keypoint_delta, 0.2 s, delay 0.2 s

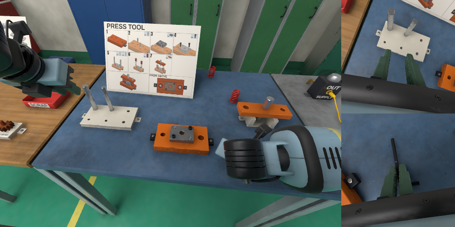R 213 441 243, 34 81 48, 82 0 -58, 6. L -275 250 332, -2 84 55, 100 0 3, 28. Base. Head 7 46. Camera 456, 0 72 70, 100 0 0

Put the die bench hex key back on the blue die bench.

R500501500485500510515500490 L500500500 B500500500 E499500
